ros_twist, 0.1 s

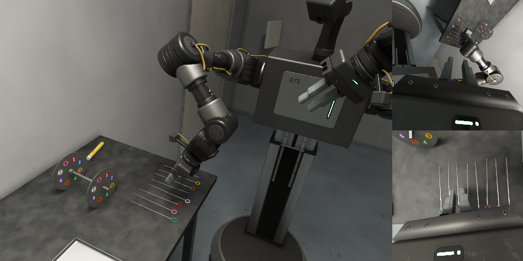R 466 -356 949, 5 -52 -85, -99 -13 2, 11. L 476 -8 1332, -11 -61 -79, 37 -76 53, 22. Camera 1127 -26 1576, -81 -31 -50, -41 91 9

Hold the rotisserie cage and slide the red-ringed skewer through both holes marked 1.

right_twist: {linear: {x: 0.017, y: -0.052, z: -0.134}, angular: {x: -0.22, y: -0.08, z: -0.39}}
right_gripper: {position: 0.011}
left_twist: {linear: {x: 0.000, y: 0.000, z: 0.000}, angular: {x: 0.00, y: 0.00, z: 0.00}}
left_gripper: {position: 0.022}
